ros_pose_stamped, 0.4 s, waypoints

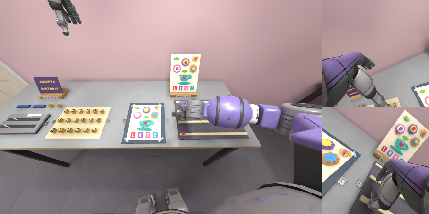R 423 -206 57, 1 0 -100, 98 -19 1, 17, tips 17 24 107, 17 69 108, 6 43 74, -10 40 66. L 553 182 492, 0 0 -100, -100 0 0, 96, tips 15 12 123, 21 -106 124, 4 -106 125, -13 -107 122. Base. Head -11 52. Camera 86 -15 596, 61 -12 -78, -20 -98 0
right_pose: {position: {x: 0.4225, y: -0.2064, z: 0.0574}, orientation: {x: 0.772, y: 0.636, z: 0.002, w: 0.002}}
right_gripper: {position: 0.0168}
right_thumb: {thumb_x: 0.0167, thumb_y: 0.0245, thumb_z: 0.1068}
right_index: {index_x: 0.0170, index_y: 0.0693, index_z: 0.1078}
right_middle: {middle_x: 0.0059, middle_y: 0.0432, middle_z: 0.0744}
right_ring: {ring_x: -0.0098, ring_y: 0.0403, ring_z: 0.0662}
left_pose: {position: {x: 0.5525, y: 0.1820, z: 0.4919}, orientation: {x: 0.707, y: -0.707, z: 0.002, w: 0.001}}
left_gripper: {position: 0.0960}
left_thumb: {thumb_x: 0.0151, thumb_y: 0.0120, thumb_z: 0.1231}
left_index: {index_x: 0.0211, index_y: -0.1057, index_z: 0.1242}
left_middle: {middle_x: 0.0040, middle_y: -0.1062, middle_z: 0.1253}
left_ring: {ring_x: -0.0125, ring_y: -0.1069, ring_z: 0.1215}
base: {forward: 0.0000, left: 0.0000, turn_left: 0.000}
head: {pan: -0.198, tilt: 0.899}

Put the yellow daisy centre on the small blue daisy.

right_pose: {position: {x: 0.3816, y: -0.3258, z: 0.0413}, orientation: {x: 0.772, y: 0.635, z: 0.000, w: 0.001}}
right_gripper: {position: 0.0165}
right_thumb: {thumb_x: 0.0166, thumb_y: 0.0252, thumb_z: 0.1060}
right_index: {index_x: 0.0165, index_y: 0.0691, index_z: 0.1080}
right_middle: {middle_x: 0.0059, middle_y: 0.0433, middle_z: 0.0741}
right_ring: {ring_x: -0.0098, ring_y: 0.0405, ring_z: 0.0659}
left_pose: {position: {x: 0.5525, y: 0.1821, z: 0.4917}, orientation: {x: 0.707, y: -0.707, z: 0.002, w: 0.000}}
